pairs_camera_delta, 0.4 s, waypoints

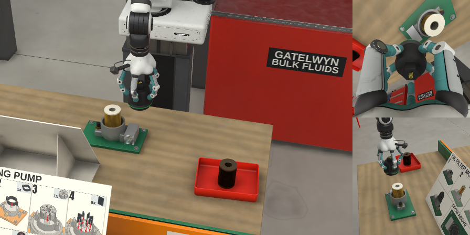R -121 -86 1941, -4 80 60, 26 -57 78, 62, tips 0 -40 145, 37 -13 146, 23 31 146, -23 31 146, -38 -13 146. Base. Camera 1304, 4 -80 -60

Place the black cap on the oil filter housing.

position x=-85 y=-2 z=+7 rotation rx=-0.1 ry=+8.7 rz=+6.7 grip=-15 thumb thumb_x=+0 thumb_y=+29 thumb_z=-13 index index_x=-43 index_y=+15 index_z=-27 middle middle_x=-28 middle_y=-35 middle_z=-26 ring ring_x=+27 ring_y=-35 ring_z=-26 little little_x=+44 little_y=+15 little_z=-27 | base forward=+0 left=+0 turn_left=+0.0
